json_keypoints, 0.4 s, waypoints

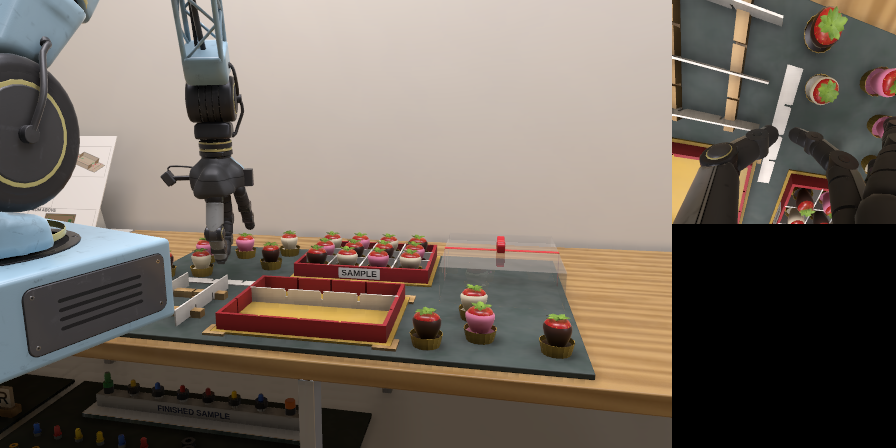R 586 221 78, 5 3 -100, 85 52 6, 13, tips 0 -20 176, 30 124 157, 0 17 178, -30 125 157. Camera -206 -567 353, 81 54 -21, 55 -83 -2
{"arm": {"points": [579.4, 216.9, 197.7, 571.8, 212.3, 76.9, 599.8, 229.6, 79.0], "thumb": [0.0, -19.6, 176.1], "index": [30.3, 124.2, 157.2], "middle": [0.0, 16.6, 177.9], "ring": [-30.3, 124.6, 156.9]}}

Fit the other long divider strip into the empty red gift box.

{"arm": {"points": [577.2, 233.2, 167.2, 566.2, 228.7, 46.7, 596.8, 239.4, 47.8], "thumb": [0.0, -19.3, 176.5], "index": [30.3, 124.8, 157.7], "middle": [0.0, 16.8, 177.8], "ring": [-30.3, 123.9, 156.7]}}
